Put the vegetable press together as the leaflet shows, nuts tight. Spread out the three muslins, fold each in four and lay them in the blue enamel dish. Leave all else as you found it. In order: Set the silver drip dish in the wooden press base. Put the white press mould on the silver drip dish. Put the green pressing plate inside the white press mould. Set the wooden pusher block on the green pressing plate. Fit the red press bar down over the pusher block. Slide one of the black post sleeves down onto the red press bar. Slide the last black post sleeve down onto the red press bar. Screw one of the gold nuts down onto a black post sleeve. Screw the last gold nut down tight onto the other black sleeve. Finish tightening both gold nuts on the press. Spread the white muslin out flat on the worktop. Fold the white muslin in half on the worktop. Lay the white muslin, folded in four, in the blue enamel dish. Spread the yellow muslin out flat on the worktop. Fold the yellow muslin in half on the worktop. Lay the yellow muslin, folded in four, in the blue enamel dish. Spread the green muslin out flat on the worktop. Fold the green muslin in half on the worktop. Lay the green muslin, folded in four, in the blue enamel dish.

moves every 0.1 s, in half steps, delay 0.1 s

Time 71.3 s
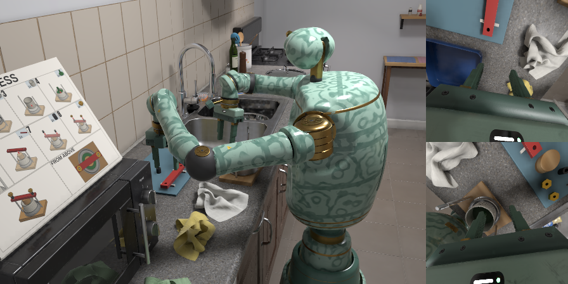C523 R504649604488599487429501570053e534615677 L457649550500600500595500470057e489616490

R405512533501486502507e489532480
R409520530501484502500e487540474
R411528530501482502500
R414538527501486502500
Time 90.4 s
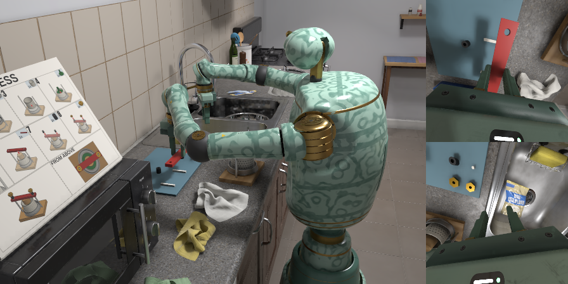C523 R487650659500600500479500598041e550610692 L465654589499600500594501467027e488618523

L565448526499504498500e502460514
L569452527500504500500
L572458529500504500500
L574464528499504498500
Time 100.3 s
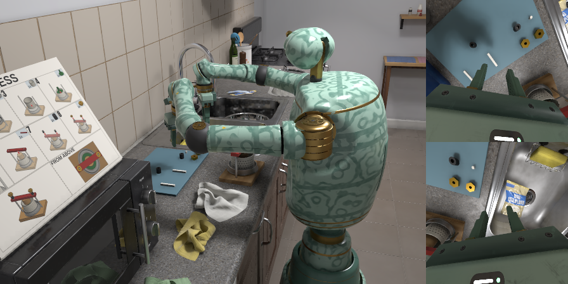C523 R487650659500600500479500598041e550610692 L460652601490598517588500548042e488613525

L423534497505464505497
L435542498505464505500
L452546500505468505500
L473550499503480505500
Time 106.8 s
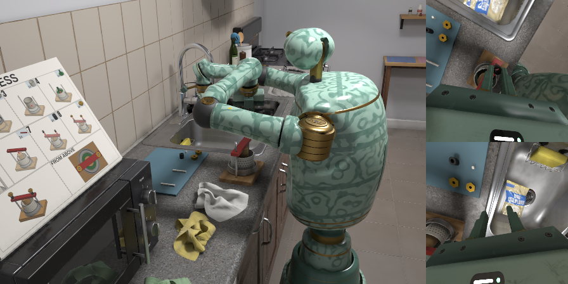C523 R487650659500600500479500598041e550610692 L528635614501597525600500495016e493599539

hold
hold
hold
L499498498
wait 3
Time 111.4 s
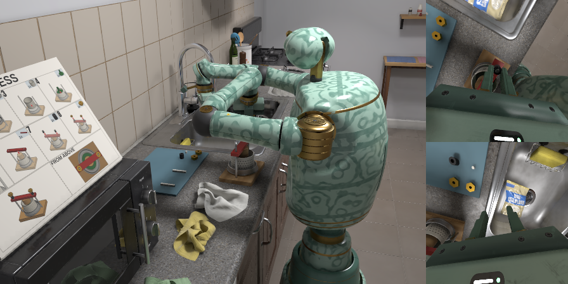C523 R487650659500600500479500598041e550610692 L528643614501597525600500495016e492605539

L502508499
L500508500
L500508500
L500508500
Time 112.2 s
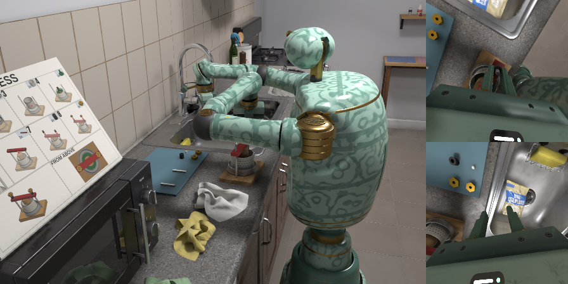C523 R487650659500600500479500598041e550610692 L528648614501597525600500495016e492608539

hold
L502502499
L502500499
hold
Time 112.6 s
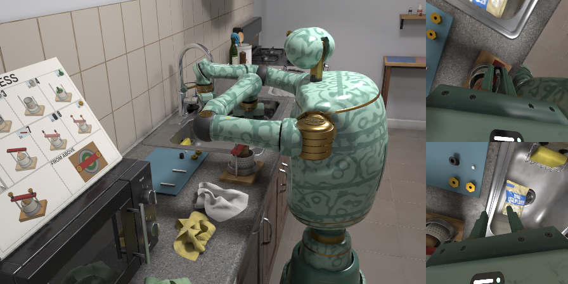C523 R487650659500600500479500598041e550610692 L528649614501597525600500495016e492609539

hold
L500498500
L502494499
L502492499
L502492499500500500514
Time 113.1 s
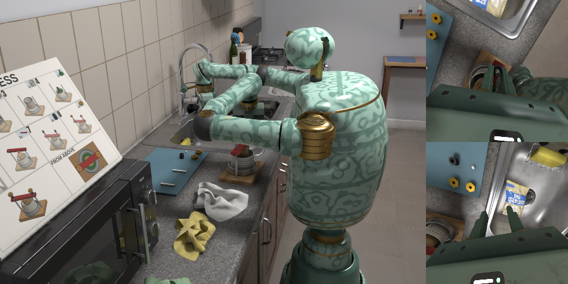C523 R487650659500600500479500598041e550610692 L528648614501597525600500495016e492608539

hold
hold
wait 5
L500478500e500492500
L498456499
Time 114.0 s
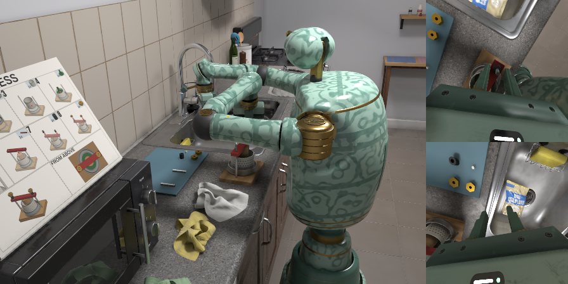C523 R487650659500600500479500598041e550610692 L528647614501597525600500495030e492608539

L484442502
L462440506
L434458507
L413482506e491512480
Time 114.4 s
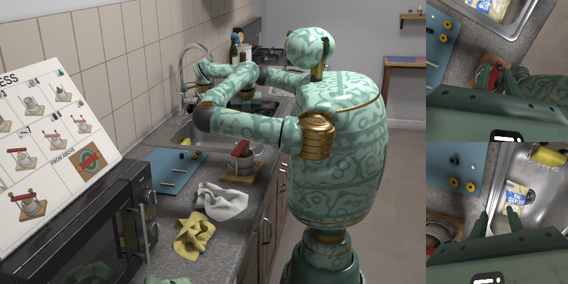C523 R487649659500600500479500598041e550610692 L524636614501597525600500495030e492601538

L405498492498496501500e490518476
L405502475494490502500e488510464
L412506455494488502500e486508456
L418510441492488500500
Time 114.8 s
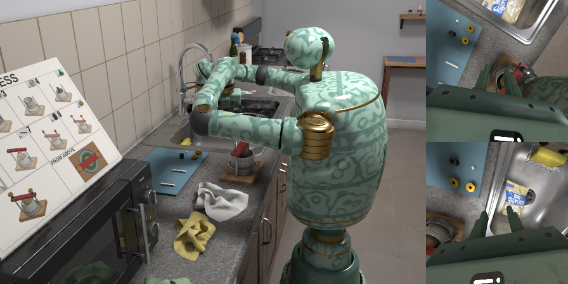C523 R487649659500600500479500598041e550610692 L503634612500597523600500499030e489603530

L425512433492488500500
L431512425492488502500
L443514418494490502500
L451512414494488500500
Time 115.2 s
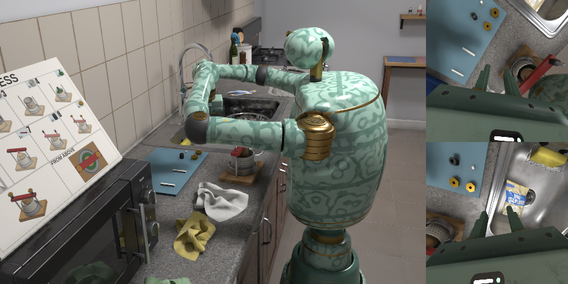C523 R487650659500600500479500598041e550610692 L488637599499598518600500507030e487604520

L459514407489484499500e499504426
L467514405489482499500e504498427
L470514402489480497500e507498426
L472512402487478497500e510498429
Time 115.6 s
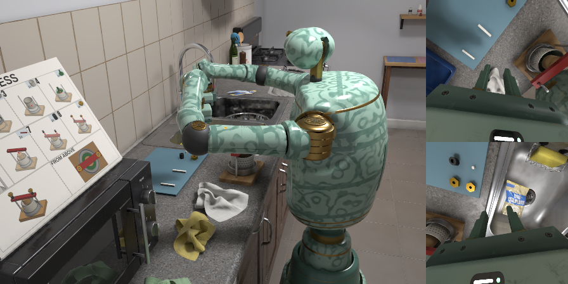C523 R487650659500600500479500598041e550610692 L479640580498599512598500518030e487605504

L470514402487478497500
L471512406489480497500
L478508423491484498500
L485506442491488498500
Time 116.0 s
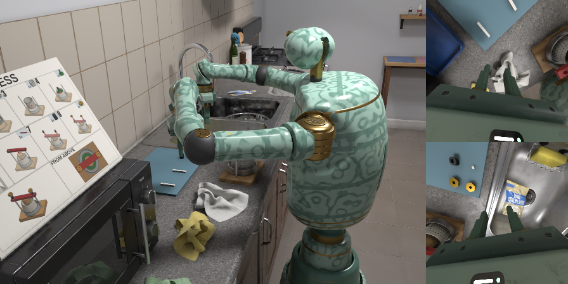C523 R487650659500600500479500598041e550610692 L473643559499600504595500532030e490605489

L492504471
hold
L502500499500498500500
L502498499
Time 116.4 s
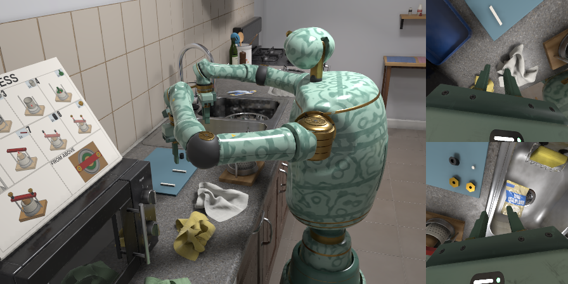C523 R487650659500600500479500598041e550610692 L470644552500600500593500537030e491604484

L502498499500500500500
R499500496
R488500485499492502500
R475502467497484505500
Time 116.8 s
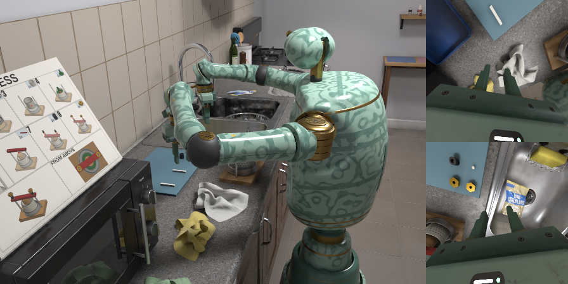C523 R486650659500600500478500598041e549610691 L471644552500600500593500538030e491604484

R460504449496476507500
R450510436496470509500
R448516437496466509500
R451520440494464510497
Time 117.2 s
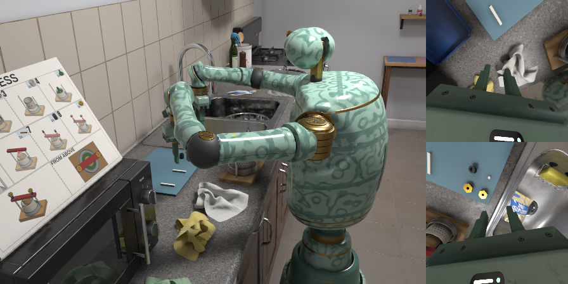C523 R479651649496600497463501593041e543613686 L471644551500600500593500538030e491604484

R455524446495466512500
R456532450495466512500
R459540453495468512500
R463546460494472510500
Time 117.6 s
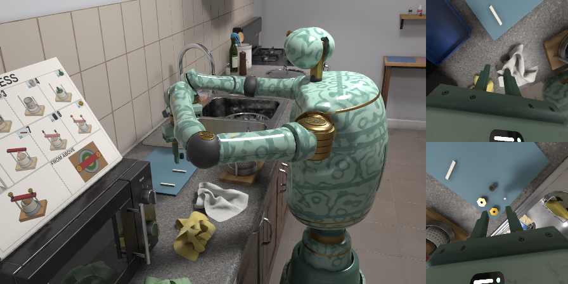C523 R468656637491599492440501580038e535619678 L471644552500600500593500538030e491604484

R472548472498484507500e488544468
R483544484e494536477
R494528491
hold
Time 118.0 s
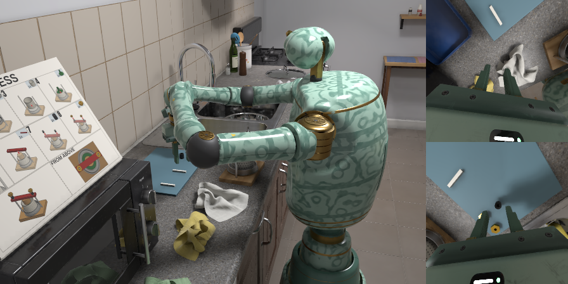C523 R462666631488599488430500572038e532628671 L471644551500600500593500538030e491604484

R500500500
hold
hold
R502506501
R501514502500500500496
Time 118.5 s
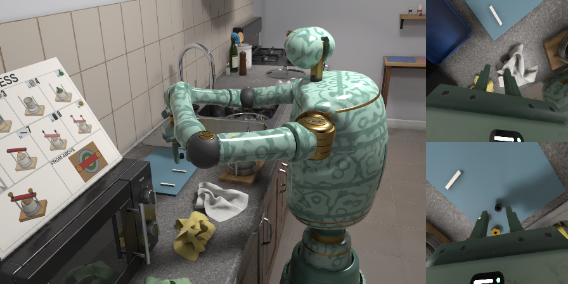C523 R462667630487598488430500572038e532629670 L471644551500600500593500538030e491604484

R501526502
R501532502500498500494
R501528504
R501520502
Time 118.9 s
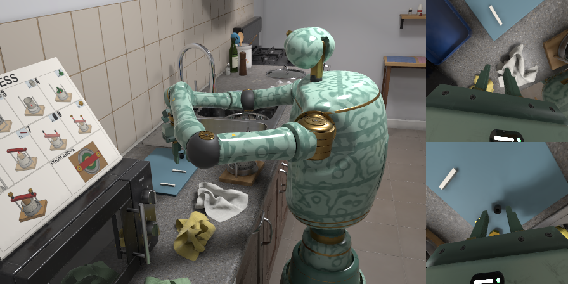C523 R462672631488599488430500571038e533632670 L471644551500600500593500538030e491604484

hold
R502502499
hold
hold
hold
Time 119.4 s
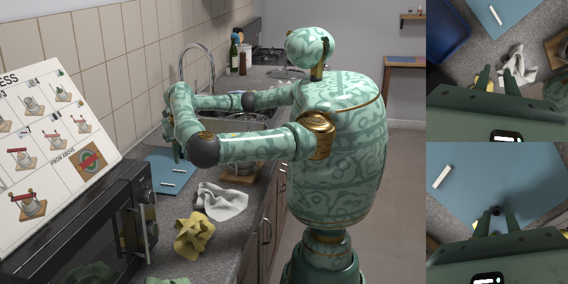C523 R462675631488598488430500571032e533633670 L471644552500600500593500538030e491604484

hold
R500498500500500500468
hold
hold
R502500499
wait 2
R502492499
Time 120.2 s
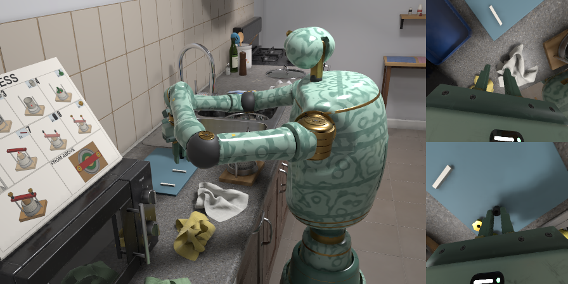C523 R462675631488598488430500571016e533633670 L471644551500600500593500538030e491604484

R500484500
R500480500
R502482499
R502482499
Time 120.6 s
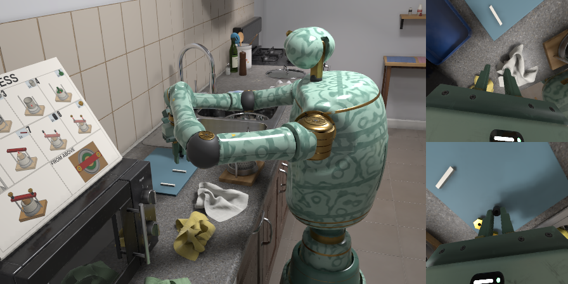C523 R462673631488598488430500571016e533632670 L471644551500600500593500538030e491604484

R500484500
R500488500
hold
hold
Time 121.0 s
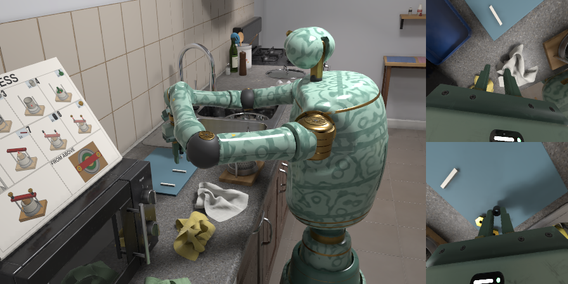C523 R462670631488599488430500571016e532630670 L471644551500600500593500538030e491604484

hold
R507484496
R516464490
R527442478498502501500
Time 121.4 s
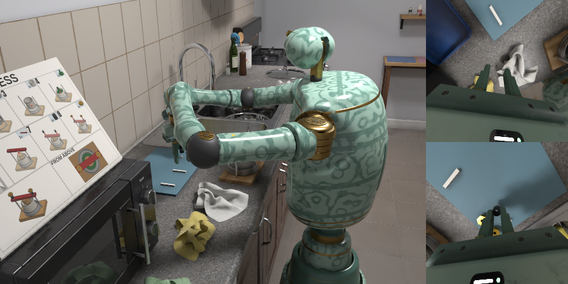C523 R463666630487598488430500571016e532628671 L471644552500600500593500538030e491604484

R535430468
R543430460499500498500
R548436454
R551442449
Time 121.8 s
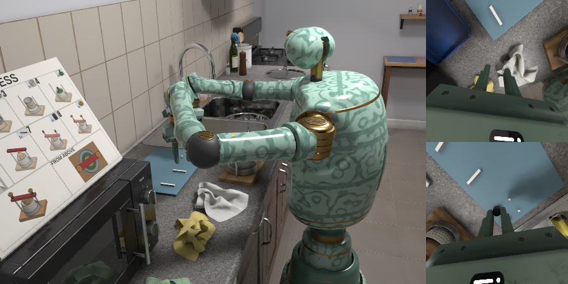C523 R470654624487598488430500572016e532622674 L471644551500600500593500538030e491604484

R552446445
R555450440
R556454438
R558460435e487466483
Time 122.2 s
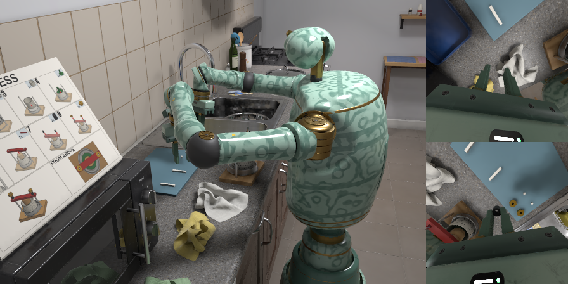C523 R481643612487598488430500572016e532612674 L471644552500600500593500538030e491604484

R559466435
R559472435
R561476434
R561480432
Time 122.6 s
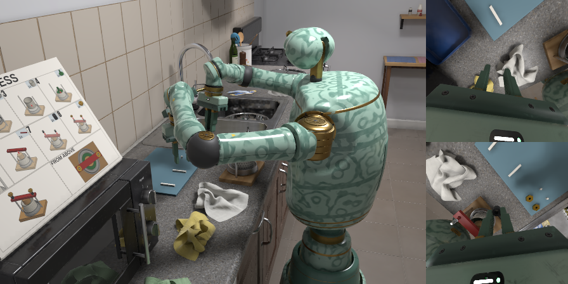C523 R495636597487598488430500572016e528602669 L471644552500600500593500538030e491604484

R561484432
R566490437e485476465
R570494444
R560502460
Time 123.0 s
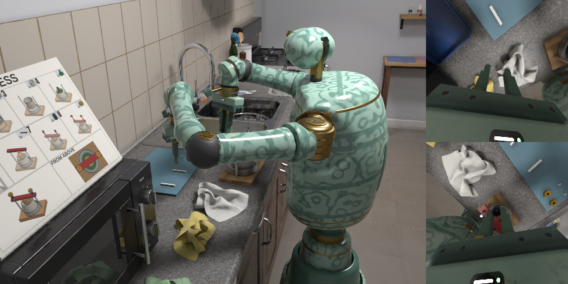C523 R507634585487598488430500572016e526597663 L471644551500600500593500538030e491604484

R545508476
R524508490
hold
hold
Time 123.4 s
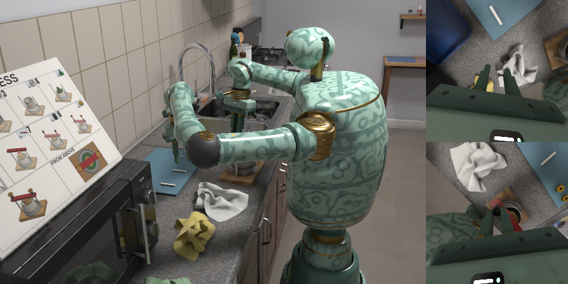C523 R515635581488598488430500572016e525594659 L471644551500600500593500538030e491604484

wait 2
R502500501
R504502501
R504504501
R502506501
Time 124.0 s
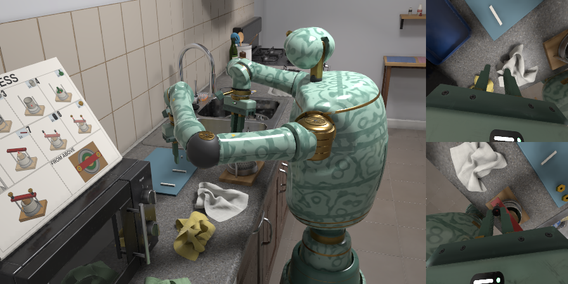C523 R515635581488598488430500572016e525594659 L471644551500600500593500538030e491604484

R500506500
R500504500
R502502499
R502502499
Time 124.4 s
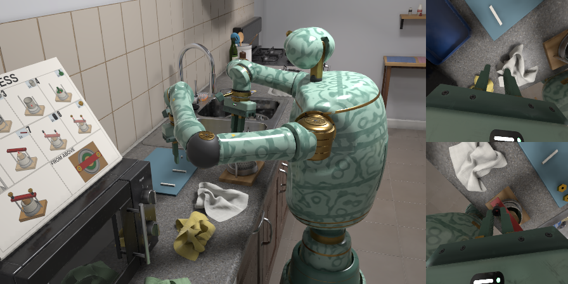C523 R516637581488599488430500572016e525595660 L471644551500600500593500538030e491604484

R500502500
R500502500
R502502499
R502504499
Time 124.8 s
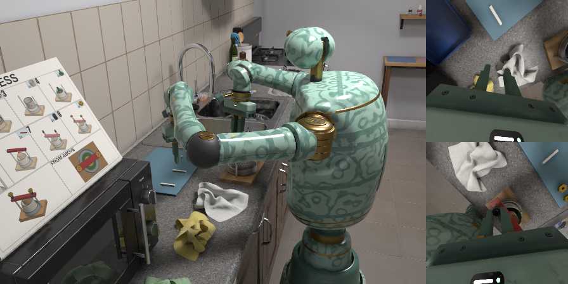C523 R515637581488598488430500572016e524596660 L471644551500600500593500538030e491604484

hold
R502504499
R502504499
R502506499
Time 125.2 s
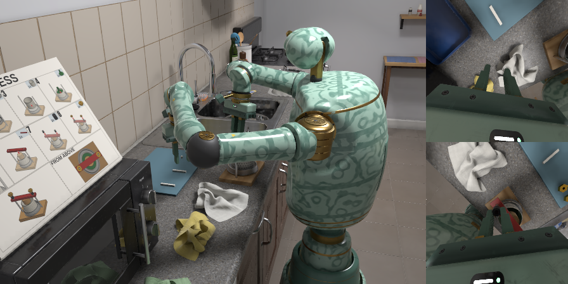C523 R516638581488598488430500572016e524596660 L471644551500600500593500538030e491604484

R500506500
R500506500
R500508500
R502508501
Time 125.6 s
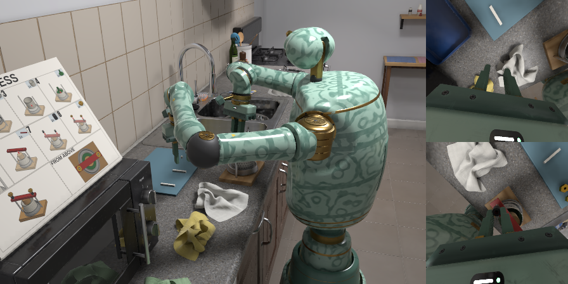C523 R515640581488598488430500572016e524598660 L471644551500600500593500538030e491604484

R502508501
R500508500
R500510500
R502510499
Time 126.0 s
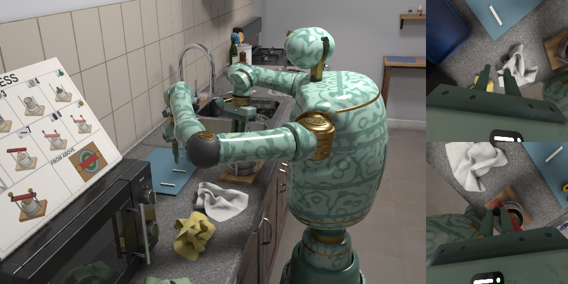C523 R516642581488598488430500572016e524599660 L471644552500600500593500538030e491604484

R502508499e498514499
R502508499
R500508500
R500508500
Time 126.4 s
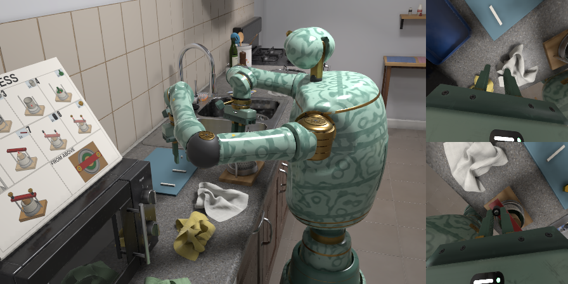C523 R516644581488598488430500572016e524601660 L471644551500600500593500538030e491604484

R502508499
R502508499
R502508499
R502506499
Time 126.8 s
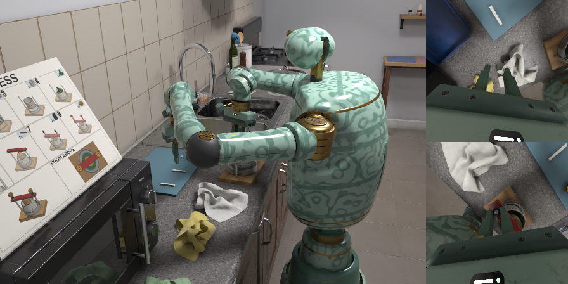C523 R516646581488598488430500572016e524603660 L471644551500600500593500538030e491604484

hold
R500502500
hold
hold
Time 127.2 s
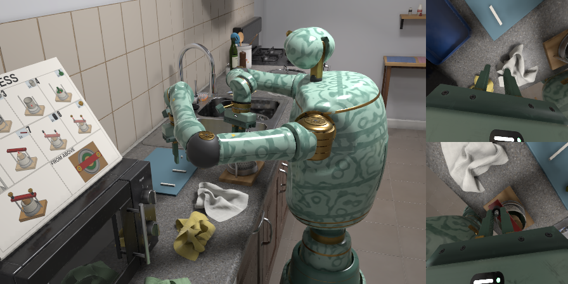C523 R516647581488598488430500572016e523604660 L471644551500600500593500538030e491604484

hold
R502498501500500500514
hold
hold
hold
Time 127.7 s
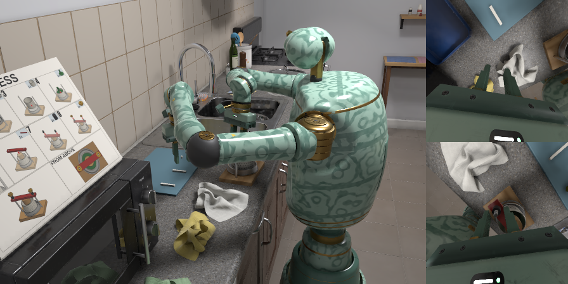C523 R516647581488598488430500572030e524604660 L471644551500600500593500538030e491604484

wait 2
R499490498
R499478498
R502466499
R502460499
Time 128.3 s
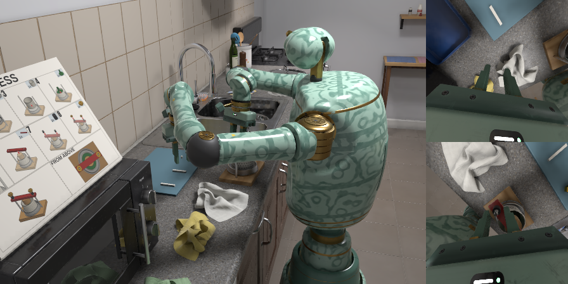C523 R515645581488598488430500572030e524602660 L471644551500600500593500538030e491604484

R500462500
R499472498
R501486498
hold
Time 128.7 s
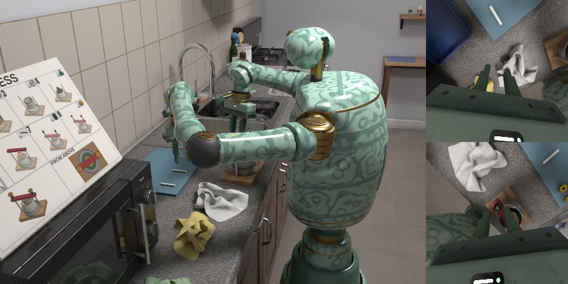C523 R515637581488598488430500572030e525595659 L471644551500600500593500538030e491604484

hold
hold
R482498511e500516508
R463496524
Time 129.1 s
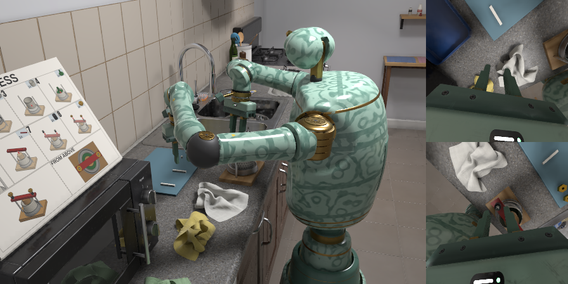C523 R514637581488598488430500572030e525596660 L471644551500600500593500538030e491604484

R440496540
R429500552500500500504
R432508563503502497500
R438520572509502494504
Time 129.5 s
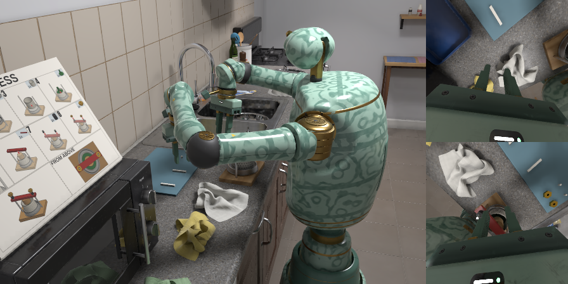C523 R502637590489599488430501572034e526599664 L471644551500600500593500538030e491604484

R449532575511502493500e510530522
R456542578510502491503
R462550576508502492500
R463554574509504494503
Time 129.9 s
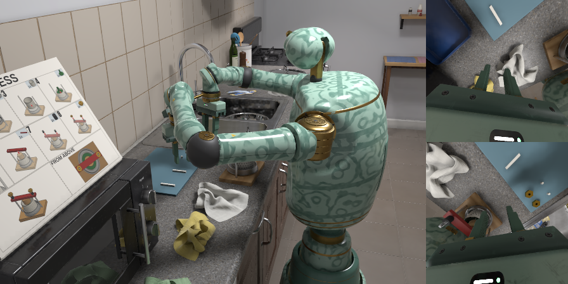C523 R490646608496600495431501573041e530607671 L471644551500600500593500538030e491604484

R460558568509504494500
R458562563507502494500
R457566557
R457568550502500499500
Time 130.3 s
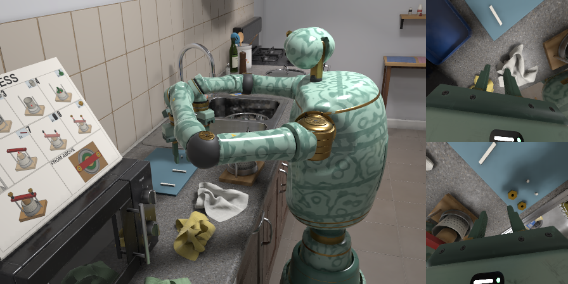C523 R482657620500600499433501574044e531614673 L471644551500600500593500538030e491604484

R464558536
R475544523e502540491
R488524509
hold
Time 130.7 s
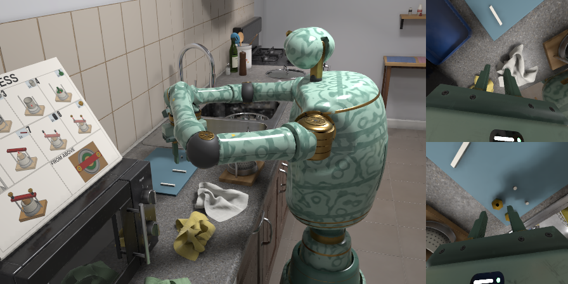C523 R475669627501600499433501574044e532624672 L471644551500600500593500538030e491604484

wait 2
R500498500
hold
R502502499
R501508498
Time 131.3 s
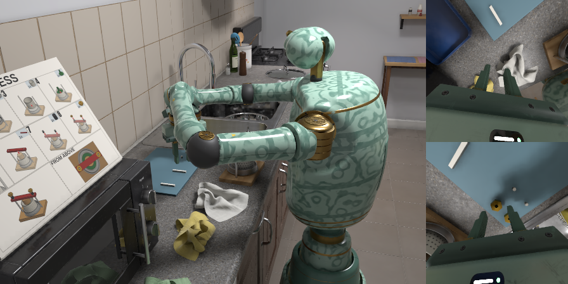C523 R475669627500600499433500574044e532625672 L471644552500600500593500538030e491604484

R499518498502498501495
R499526498
R500528500
R500522500
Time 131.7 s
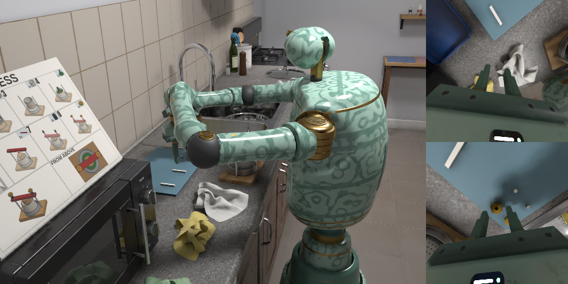C523 R475673627499600501432499573039e532628672 L471644551500600500593500538030e491604484

R499512498
hold
R502500499
hold
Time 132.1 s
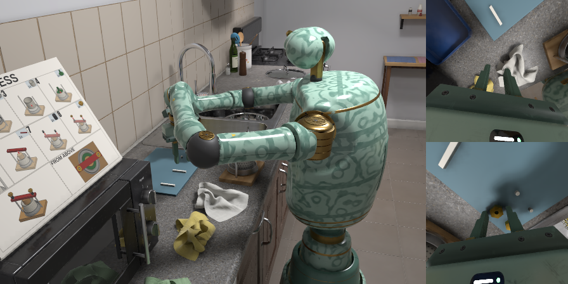C523 R475676627499600501432499573039e532629671 L471644551500600500593500538030e491604484

hold
R502500499500498500461
hold
R500498500500500500500
